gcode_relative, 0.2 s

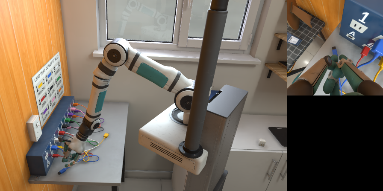R 523 349 60, 19 60 -78, 36 -78 -51, 18, tips 0 24 108, -23 9 81, 13 14 146, 4 -8 128, -19 -6 146. Base. Camera -285 824 944, 51 -71 -48, -80 -60 5

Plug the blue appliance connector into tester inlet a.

G91 G1 X1.9 Y5.6 Z-15.3 A-0.1 B0.1 C1.4 S24.8
